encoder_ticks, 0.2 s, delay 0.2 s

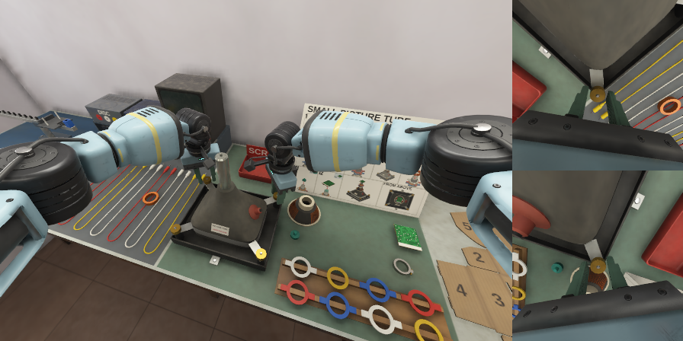R joints 118 11 -113 68 -80 71 -52, 584 -70 69, -1 -1 -100, 96 30 -1, 33. L joints 111 14 -100 49 -86 78 51, 656 162 70, 0 0 -100, -28 96 0, 33. Torso joints 406. Base. Head 0 44. Camera 196 0 555, 72 0 -70, -1 -100 0
3396,2176,767,2827,1143,2852,1454,33,3315,2213,906,2602,1068,2933,2624,33,406,0,0,2048,2044,2551

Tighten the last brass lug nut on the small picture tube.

3376,2185,804,2827,1110,2872,876,33,3316,2214,903,2607,1066,2930,3209,33,406,0,0,2048,2044,2551
